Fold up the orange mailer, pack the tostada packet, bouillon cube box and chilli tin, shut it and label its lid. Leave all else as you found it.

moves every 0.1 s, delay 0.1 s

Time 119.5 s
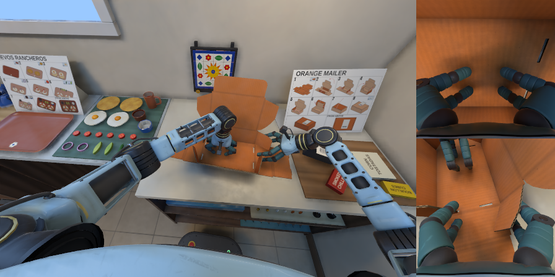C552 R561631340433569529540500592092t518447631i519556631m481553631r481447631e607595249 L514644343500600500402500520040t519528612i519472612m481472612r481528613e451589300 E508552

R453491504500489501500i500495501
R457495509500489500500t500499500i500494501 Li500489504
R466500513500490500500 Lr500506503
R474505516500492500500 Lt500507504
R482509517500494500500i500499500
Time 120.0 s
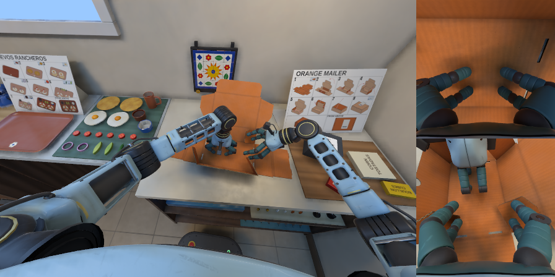C552 R546629341430568521529500596088t518447631i519551632m481553631r481447631e602597256 L514644343500600500402500520040t519528612i519472612m481472613r481528613e451589300 E508552

R487511516500496500500i500502500
R492510513500497500500i500503499m500501500
R497506507
R506496494
R517487482
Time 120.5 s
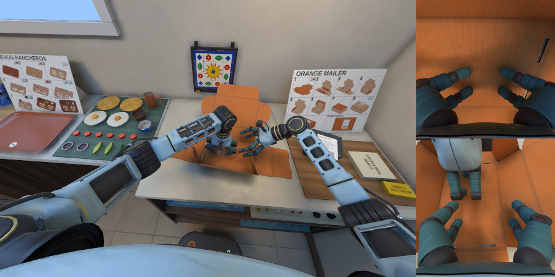C552 R541632347428568516523500597089t518447631i519552631m481552631r481447631e596597263 L514644343500600500402500520040t519528613i519472612m481472613r481528613e451589300 E508552

R534485475
R550488474500500500500m500501500r500495499e531489471 Li500489504
R561489481501502505500e529488472
R562489490502503509500r500495499
R546491496502503508500
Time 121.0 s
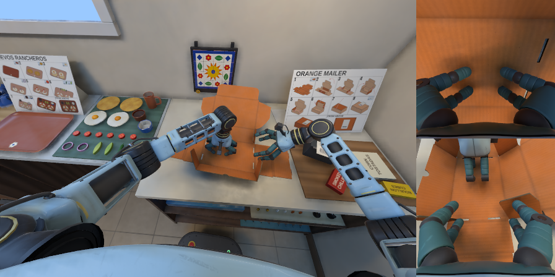C552 R558627339427566518524500597090t518447631i519553631m481553631r481449632e605594254 L514644343500600500402500520041t519528613i519472613m481472613r481529613e451589300 E508552

R525495499501502505500r500498500
Rr500501500
R502500501r500501500
hold
hold
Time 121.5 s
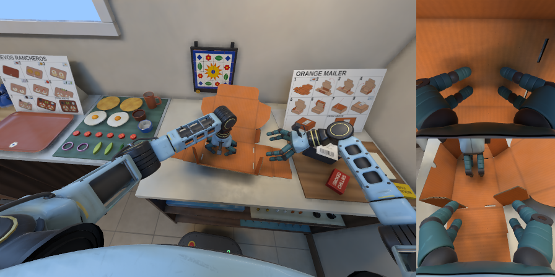C552 R567625338424561521526500596090t518447631i519553631m481553631r481446631e608593251 L514644343500600500402500520041t519528613i519472613m481471613r481529613e451589300 E508552

R497496522492503510500t500494500i500506500m500506500r500494500 Lr500505502
R493494540484506519500t500489500i500511500m500511500r500489500
R486500544483510520500
R479509534487513513500
R473511520491511507500
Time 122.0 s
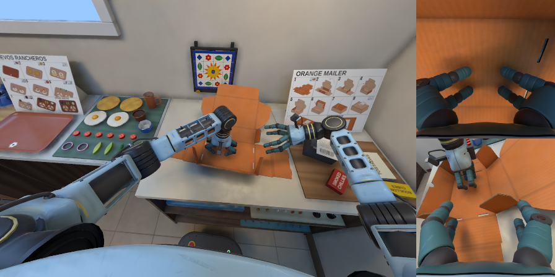C552 R564624348415550518531519593110t518436631i519563631m481563631r481437631e602593261 L514644343500600500402500520041t519528613i519471613m481471613r481529613e451589300 E508552

R471508512493507504500i500501500 Lt500508503m500493503
R477505504491503503500
R485504498489500504500
R495499491488494504500
R502493484490488504500
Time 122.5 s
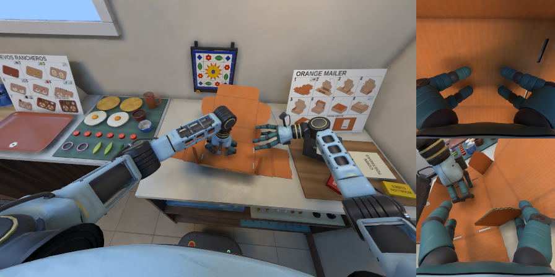C552 R556626351414547519536531588112t518436631i519564631m481564631r481436631e597594265 L514644343500600500402500520041t519528613i519471613m481471613r481529613e451589300 E508552

R507491481494481502500
R508493478499477500500 Lt500507503
R508496478503476499500i500496502
R506499477504478499500i500495502
R503501476505485499500i500495502
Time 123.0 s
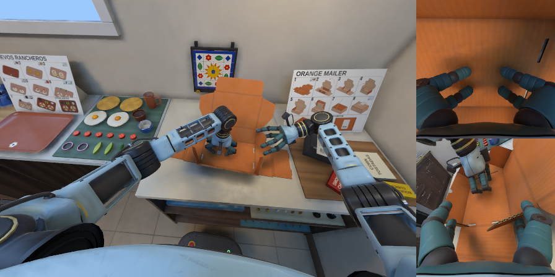C552 R559623343412546493512536593112t518436631i519567630m481565631r481436631e595590271 L514644343500600500402500520041t519528613i519471613m481471613r481529613e451589300 E508552

R499504475505491499500m500499500
R496507476505496499500i500496501
R495508479505499500500
R493508483504505500500m500496501
R491507487503510500500i500501500e515512465 Li500490504
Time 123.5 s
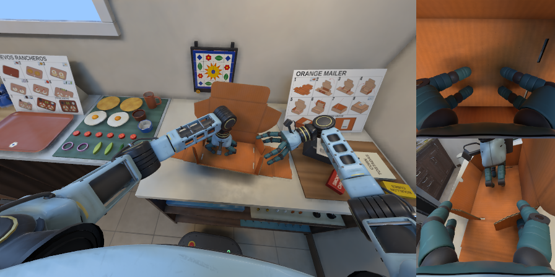C552 R558625334413548489503528596109t518436631i519561632m481568630r481436631e599593265 L514644343500600500402500520041t519528613i519471613m481471613r481529613e451589300 E508552

R490506490504513500500i500503500m500494502
R491507492505513500500i500504499m500493502
R493508495507510499500i500503499m500492503
R496509497509506499500i500503499m500491503
R498510500511503498500i500503499m500490504
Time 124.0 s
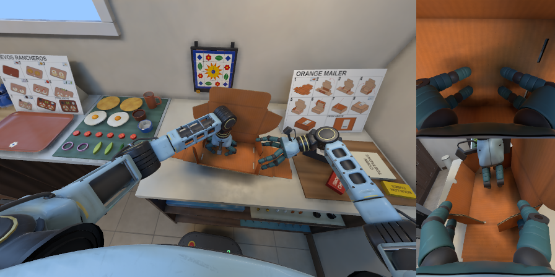C552 R555626331413549507518518597110t518436631i519562632m481568629r481436631e604597252 L514644343500600500402500520041t519528613i519471613m481471613r481529613e451589300 E508552

R499510502511501498500t500506500i500497499m500486503r500506500 Lr500504502
R499508504508500498500t500512500i500490499m500483502r500512500
R500507506505500499500t500512500i500490499m500485501r500512500
R499505507t500503501i500496501m500492502r500507502 Lm500494502
R499505507502500500500t500510501i500483501m500479502r500520502
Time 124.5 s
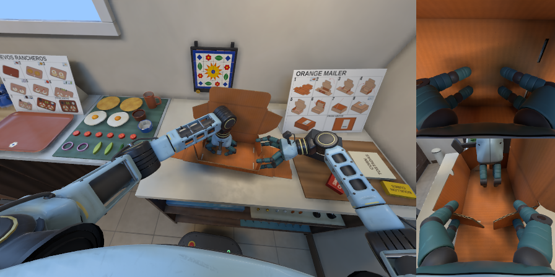C552 R555629332414550514519505598090t519448631i519554631m481558630r481443630e604598248 L514644343500600500402500520041t519528613i519471613m481471613r481529613e451589300 E508552

R498505507502501500500t500518500i500473500m500468501r500532501
R498505507503501499500t499519499i500471498m500466499r500535499
R497505506i500480498m500472499r500527498
R496505505503500500500t499499500i500497499m500487499r500506499
R492506506505499499500t500493500i500508500m500499500r500493500
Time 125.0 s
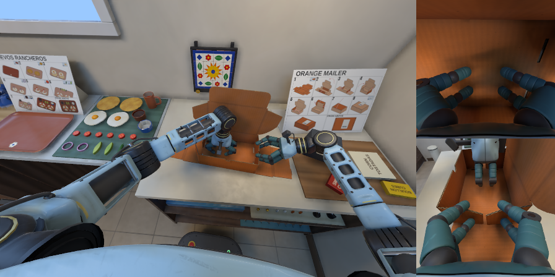C552 R555629335415550517520501598045t519466631i519527632m481535632r481473631e604598250 L514644343500600500402500520041t519528613i519472613m481471613r481529613e451589300 E508552

R489508507507499499500t500491500i500513500m500506500r500487501
R491508506506499499500t500491500i500515501m500509501r500486501
R494508504504500499500t499492500i500515500m500512501r500486501
R497508503t499492500i500514500m500514501r500488500
Rr500489500
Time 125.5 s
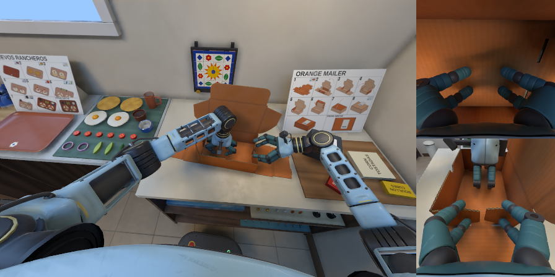C552 R553629337416550520519494598062t520458632i519537632m481533631r481463632e603599250 L514644344500600500402500520041t519528613i519471613m481471613r481529613e452589301 E508552

Ri500509499m500515500
Rt498494500i500507499r500491500
Rm500514500r500491500
Ri500505499m500514500
hold
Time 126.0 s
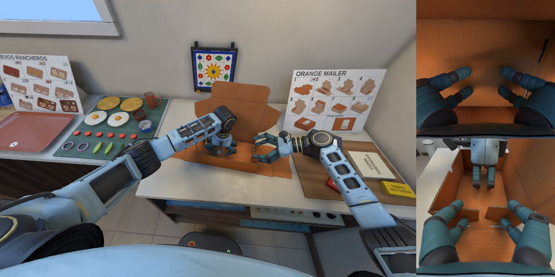C552 R553629337416550520519493598074t520455632i519546632m481536631r481459632e603600250 L514644344500600500402500520041t519528613i519471613m481471613r481529613e452589301 E508552

Rt498495499r500492499 Lm500495502
Ri500503500
hold
L498509499
L498499499
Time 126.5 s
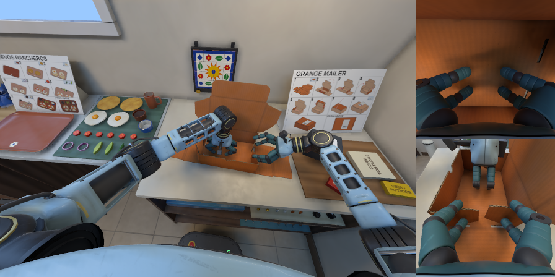C552 R553629337416550520519493598078t520454632i519549631m481537631r481457632e603600250 L515644344500600500402500520041t519528613i519471613m481471613r481529613e452589301 E508552

L498482499
L499459500i500492502m500496501e494487509
L493438501499500497500t500499499i500501499m500502499r500498499
Rm500513500 L477428502498500490500t500493497i500510496m500508497r500492497
L455434505495500481500t500489495i500516493m500514494r500486494
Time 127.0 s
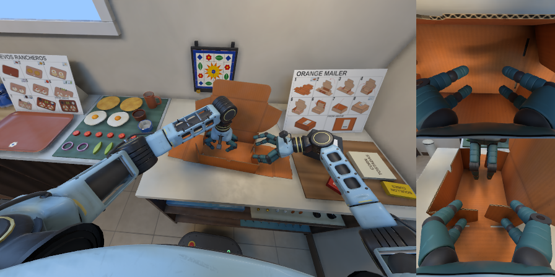C552 R553629337416550520519493598080t520453631i519549631m481537631r481456631e603599250 L513631343502600500402502520048t519531615i519468616m481470614r481530614e449587302 E508552

L430452511494500473500t500490496i500517493m500514494r500486494
L412474516492500468500t500502499i500497499m500496500r500504500
L402496519492500466500t500506501
L400516514492507469500r500510503
L401536502492523474500
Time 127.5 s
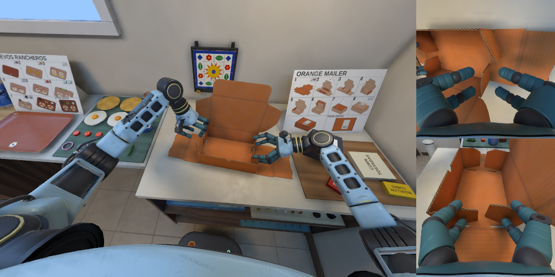C552 R553629337416550520519493598080t520453631i519550631m481538632r481455631e603599250 L485617347540591491411541518037t519527612i519474612m481474612r481525611e421589297 E508552

L415547493491535480500
L442549493490538487500
L468542495490531492500
L488531498493520497500
L497520498
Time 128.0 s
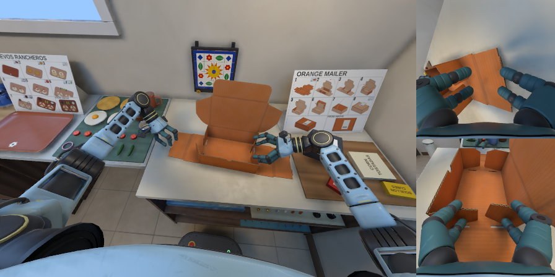C552 R553629337416550520519493598081t520453631i519550631m481538632r481455631e603599249 L458634345550577460436564543040t519528612i519472612m481472612r481528612e413589292 E508552

L500511499
hold
hold
hold
hold
hold
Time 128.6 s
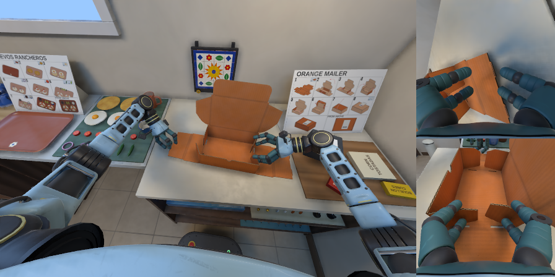C552 R553629337416550520519493598081t520453631i519550631m481538632r481455631e603599250 L457638345547576456439564546040t519528612i519472612m481472612r481528612e417588295 E508552

hold
L502499499
L502498499
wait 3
L503500501
L503501502500501500500
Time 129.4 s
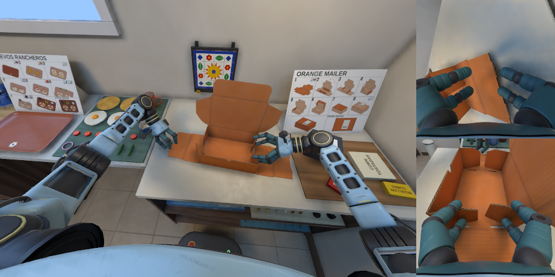C552 R553629337416550520519493598081t520453631i519550631m481538632r481455631e603599250 L458637345547576456438564546040t519528612i519472612m481472612r481528612e417588295 E508552

L504505502
L503510501
L503510500
L504508500
L506504499
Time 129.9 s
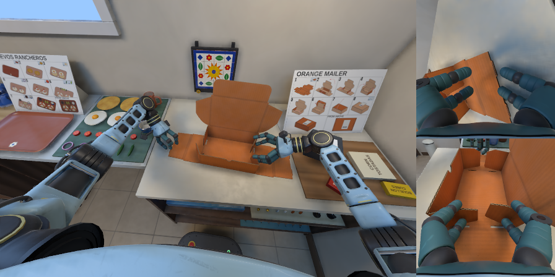C552 R553629337416550520519493598081t520453631i519551631m481538632r481455631e603599250 L458639345547576456439564546040t519528612i519472612m481472612r481528612e418589295 E508552

L509503498
L510502498r500502502
hold
L509500498r500503502
L508497498r500503502
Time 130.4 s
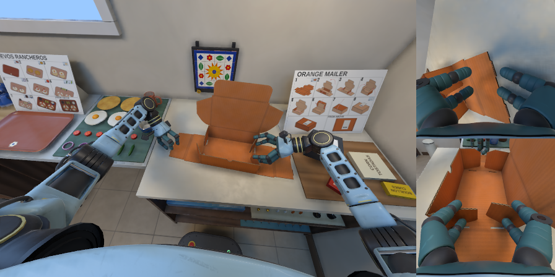C552 R554629337416550520519493598083t520452631i519551631m481539632r481455631e604599250 L459640345547577457438564546040t519528612i519472612m481472612r481527611e419589295 E508552

L507496498r500503502
L507495498r500502502
L506494498
R501509499 L506494498
L503496499
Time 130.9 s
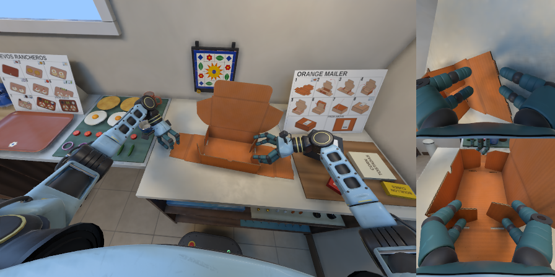C552 R554629337416550520519493598083t520452631i519552631m481539632r481455631e604599250 L460639345547577457438564546040t519528612i519472612m481472612r481531615e418589295 E508552

L501498499r500497497
L499502500r500496496
L497505500r500495496
L498509500
L500510500
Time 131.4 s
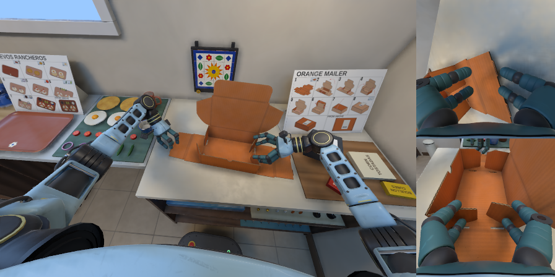C552 R553629337416550520519493598083t520452631i519552631m481539632r481455631e603599250 L459638345547577456439564546040t519528612i519472612m481472612r481529613e418589295 E508552

L503507500499500499500r500500501
L506504499r500501501
L507502499499500499500
L507502498t500501501r500503502
L506500499499500498500r500504502
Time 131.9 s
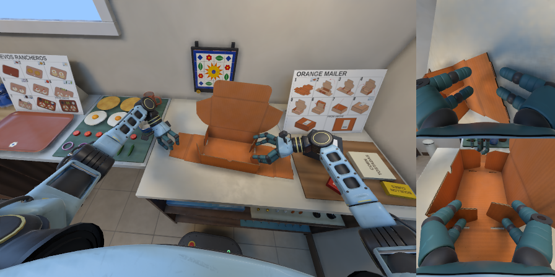C552 R553629337416550520519493598083t520452631i519552631m481539632r481455631e603599250 L459640345548576456439565546040t519528612i519472612m481472612r481526611e419589296 E508552

L505498499499500497500r500504503
L505496499498500496500
L505494499497501495500
L505493499497501494500r500503502
L504493499498501493500
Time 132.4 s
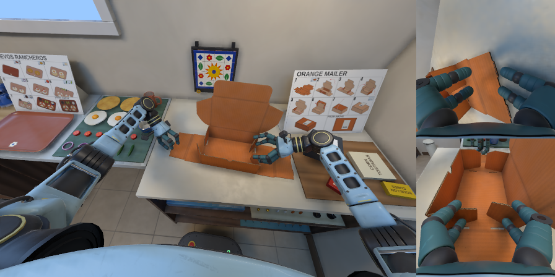C552 R554629337416550520519493598084t520452631i519552631m481539632r481454631e604599250 L460639345551574455441568544040t519529613i519472612m481472612r481529613e419589295 E508552

L505492499499501493500
L505492498501501493500r500499499
L505492498503501493500r500498498
L505493497504501492500
Lr500498498
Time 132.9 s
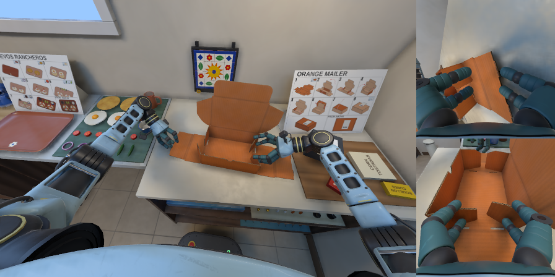C552 R554629337416550519519493598084t520452631i519552631m481539632r481454631e604599250 L460636345556569455446572544040t519529613i519472612m481472612r481531615e418589295 E508552

Lr500498498
hold
hold
hold
L505502497509495495500
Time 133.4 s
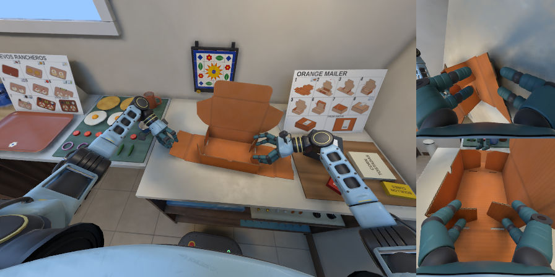C552 R554629337416550519519493598084t520452631i519552631m481539632r481454631e603599250 L460635345560567457451574546040t519529613i519472612m481472612r481528612e417590293 E508552

L506504495518488491500
L508506494526479490500r500501501
L509506494529472492500
L512505496528464496500
L514504498523457500500r500501501
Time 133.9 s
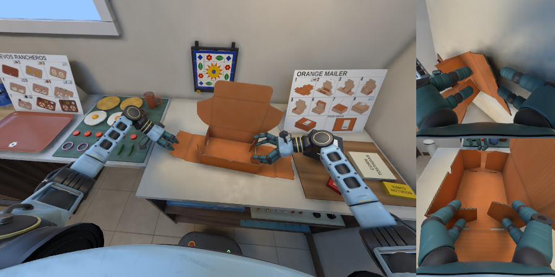C552 R554629336416550519519494598085t520452631i519552631m481539632r481454631e604599250 L462637344571569486447566553040t519529613i519472612m481472612r481528612e406597278 E508552

L513502504511448504500r500501501
L511501509499445505500
L509500509495457502500
Lt500503501
hold
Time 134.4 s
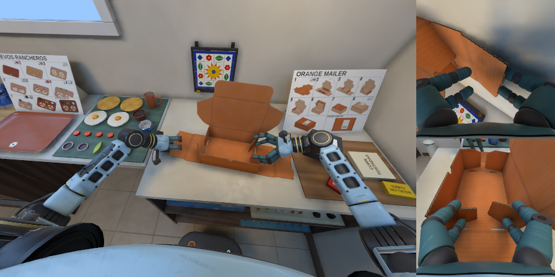C552 R553629337416550519519494598085t520452631i519553631m481540632r481455631e603599250 L465639348556573539418554517039t519527612i519472612m481472612r481529613e398601259 E508552

L502500502t500502501
hold
L502500501500499500500
hold
hold
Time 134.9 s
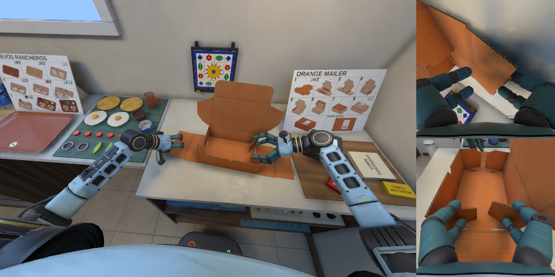C552 R553629337416550519519494598085t520452631i519553631m481540632r481454631e603599250 L465638348553573543417555508040t519529613i519472612m481472612r481529613e399601259 E508552

hold
L504502505483494496500
L507502507467492492500
L513497504463505494500
L518488500470523496500r500499499
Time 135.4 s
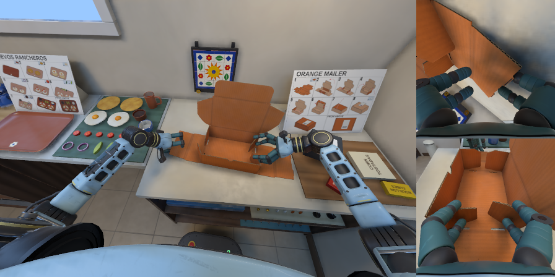C552 R553629337416550520519494598085t520452631i519553631m481540632r481454631e603599250 L466639349553577535419558496041t519529613i519472612m481472612r481529613e401602263 E508552

L522475502482536497500t500501500r500499499
L524464505491540495500t500500499
L525456505496531492500
L526453501498518490500
L527453497498508488500
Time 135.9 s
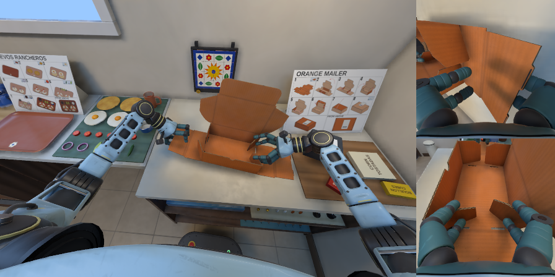C552 R553629337416550519519494598088t520449631i519553631m481541632r481454631e603599250 L474630349562578491423563510041t519529613i519472612m481472612r481528612e412597284 E508552

Rt499509499i500491500m500501499r500503500 L530455494498503486500
L534459493497501485500
L540464491497500484500
R496506500500501501500 L545471490497500485500
R497506500499501501500 L544477490497500486500t500501500
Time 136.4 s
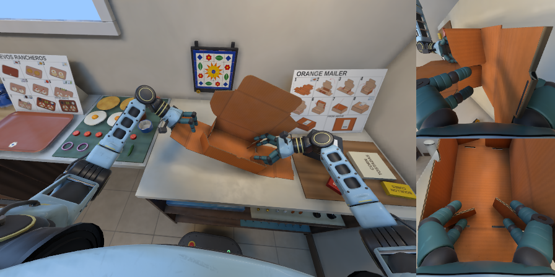C552 R554630336416551519519495598078t520454629i519548631m481541631r481458631e603599249 L486612347575565484437576513040t519528612i519472612m481472612r481528613e417596288 E508552

R497505498497500501500 L538485490497500489500t500501500
R497504498497500501500 L533493491498500490500t500499500
L535501492498501491500t500499500
R502503499499500502500 L537504492498501491500
L535508492497501490500
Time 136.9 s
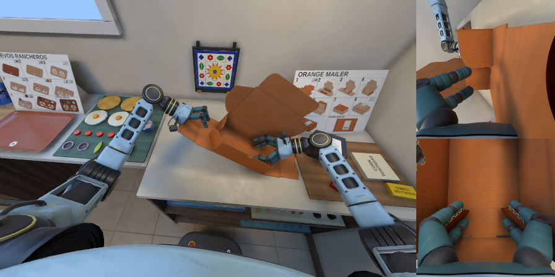C552 R554632336416551517519499598075t519456629i519547630m481539631r481460631e604599250 L499604345583552483449585511041t519529613i519472612m481472612r481529613e424599288 E508552

L533512491497501490500
R503501500500500500500 L503500500500500501500 B500500500
L504499501500500502500
Lt500499499
hold
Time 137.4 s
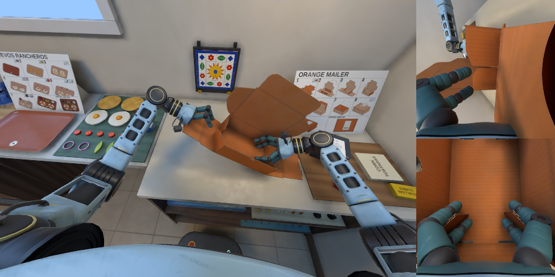C552 R555631335416552516519500598075t519454629i519546631m481538631r481467630e605599250 L502603345585549483452587510040t519528613i519472612m481472612r481529613e426599288 E508552

hold
hold
L504503498
Lt500501500
Rm500505500r500492500 L503503498
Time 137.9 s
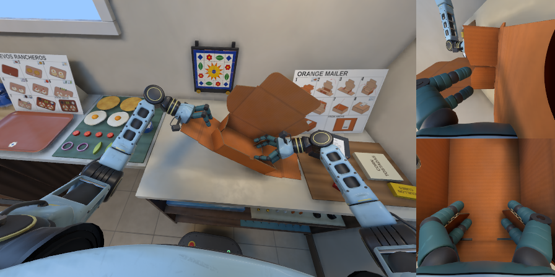C552 R554631335416552517519500598073t519456630i519545631m481537631r481466631e604599250 L501603345586549483452587510040t519528612i519472612m481472612r481528612e424599287 E508552

R502500499501500502500i500499500m500502500r500497500 L498501499500500500500
R502498499502499502500t500499501i500501500m500501501r500499501 L491499500499499501500t500498498i500503498m500503498r500497498
R502496499503499502500t500497501i500503500m500503501r500497501 L483494502t500497497r500497497
R501495499504499501500t500494501i500506500m500506501r500494501 L475490504i500503498m500503498
R500494499504500501500t500494501i500506501m500512501r500487501 L471489505t500496499i500503498m500503498r500497498
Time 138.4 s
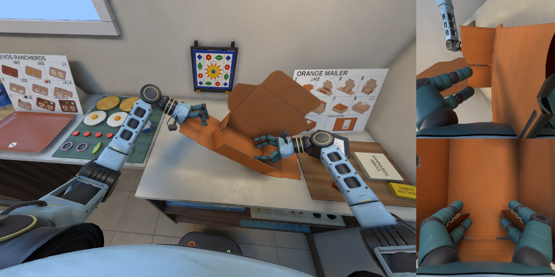C552 R554631335416551517519498598077t519454630i519547631m481536631r481466631e602599249 L497602345585549484452587509036t519526610i519474611m481474611r481526611e421599287 E508552

R499494499504500501500t500495501m500516500r500483500 L472492504t500496500i500503499m500503499r500496499
R500494499504500501500t499497500i500502500m500519498r500480498 L478498503t500495500i500503499m500503499r500496500
R501494499504499501500i500499500m500520497r500481497 L484504502t500495500i500506500m500506500r500495500
Rt499500500i500497500m500521496r500481496 L488508501t500495500r500495500
Ri500495501m500522496r500481497 L491511501t500495500i500505500m500505500r500495500
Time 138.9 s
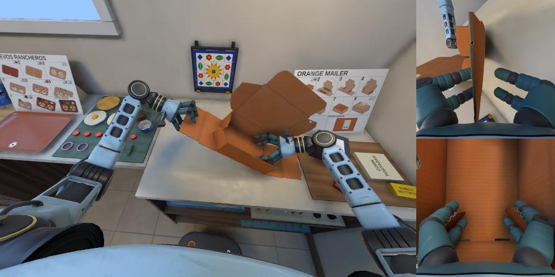C552 R554628335415550519518494598093t518447631i519556630m481541632r481457632e603599248 L488600347586549484452587509024t519519609i519479609m481479609r481521609e418597287 E508552

Rt500502500i500493501m500523495r500480496 L492512500t500495500i500505500r500495500
R501499499501500501500t500503501i500491502m500525495r500480497 L493513500t500495500i500505500m500500499r500495500
Rt500504501i500490502m500526494r500479496 L493513500t500495500i500505500r500495500
Ri500489502m500528494r500478496 L494514500t500495500i500500499r500495500
Rt500504500i500488502m500529492r500477495 L494514500t500495500r500495500
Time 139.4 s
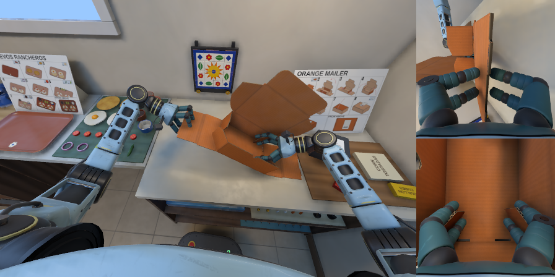C552 R554628335415549519518494598093t519447631i519556630m481542632r481455632e603599248 L484605347586549483452587509010t519512609i519485610m481481609r481514609e417598285 E508552

Rt500504500i500487502m500531492r500476495 L494514500t500495500i500499499r500495500
Rt500505500i500487502m500532491r500475494 L494513500t500495499r500495499
Ri500486502m500534490r500474494 L494513500r500495499
Ri500485502m500535489r500473493 L494512500t500498499i500504498m500503499r500497498
Ri500484502m500536488r500472493 L494511501t500499499i500505497m500505498r500497498
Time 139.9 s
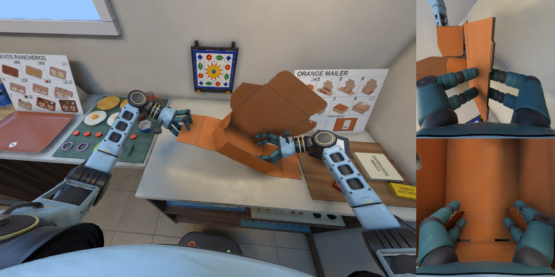C552 R554628335415550519518494598089t519450631i519555630m481542632r481455632e604599248 L482611348585549483452587509006t519505609i519483610m481481609r481507609e416599284 E508552

Rm500538488r500471493 L491511501t500498499i500506497m500505498
Ri500483503m500539487r500470493 L487512502t500498498m500504498r500497498
Rm500540486r500469492 L482515502t500497497i500505497m500504498
Rt499503501i500482503m500542485r500468491 L478517503t500496497i500506497m500504498r500497498
R500499500i500482502m500543484r500467490 L475520504m500505498r500497498
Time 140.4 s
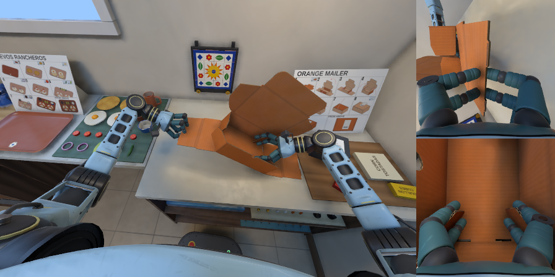C552 R554628335416550519519494598087t519450631i519553631m481542632r481455632e604599248 L478616349586549483452587509003t519504609i519485608m481484608r481505607e415599283 E508552

R497498500m500545483r500466490 L474521504t500496496i500507496r500496497
R491499501i500481502m500546482r500465489 L475522504t500499500i500503499r500499500
R487499502t500505501r500465489 L476523503m500501500
R487499501i500481502m500547481r500464488 L480519502i500503499m500501500r500499500
R491499500t500506501r500463488 L488512501t500498499m500502499r500498499
